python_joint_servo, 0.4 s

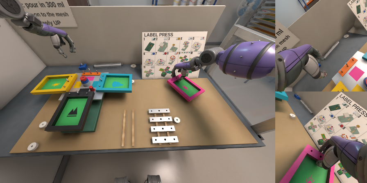R joints 122 55 -111 82 97 -35 -4, 619 -278 64, 0 -1 -100, 88 48 -1, 24, tips 15 28 124, 24 67 125, 6 68 124, -10 42 56. L joints 140 52 -111 69 104 -53 -1, 660 338 230, 0 0 -100, -96 26 0, 38, tips 15 -20 125, 24 -74 125, 6 -74 126, -10 -41 66. Torso joints 389. Base. Head -3 50. Camera 177 -3 464, 65 -3 -76, -4 -100 0
right.servo_j([2.133, 0.954, -1.945, 1.423, 1.690, -0.608, -0.073])
right.gripper.move(0.024)
right.move_thumb(0.015, 0.028, 0.124)
right.move_index(0.024, 0.067, 0.125)
right.move_middle(0.006, 0.068, 0.124)
right.move_ring(-0.010, 0.042, 0.056)
left.servo_j([2.448, 0.913, -1.943, 1.201, 1.813, -0.928, -0.024])
left.gripper.move(0.038)
left.move_thumb(0.015, -0.020, 0.125)
left.move_index(0.024, -0.074, 0.125)
left.move_middle(0.006, -0.074, 0.126)
left.move_ring(-0.010, -0.041, 0.066)
torso.move(0.389)
base.move(0.000, 0.000, 0.000)
head.move(-0.044, 0.868)

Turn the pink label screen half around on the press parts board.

right.servo_j([2.015, 0.911, -1.757, 1.339, 2.072, -0.863, -0.882])
right.gripper.move(0.010)
right.move_thumb(0.017, 0.054, 0.114)
right.move_index(0.022, 0.055, 0.121)
right.move_middle(0.006, 0.056, 0.120)
right.move_ring(-0.010, 0.042, 0.057)
left.servo_j([2.445, 0.913, -1.944, 1.201, 1.813, -0.925, -0.024])
left.gripper.move(0.039)
torso.move(0.390)
